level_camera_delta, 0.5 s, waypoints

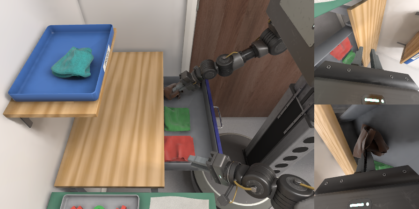R 79 828 740, -71 70 1, 70 71 -2, 4. L 107 680 279, -76 47 46, -40 -88 25, 22. Base. Camera 1557, -2 79 61, 100 2 0

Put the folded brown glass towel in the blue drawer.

R520527500499500483496 L500500500 B500500500
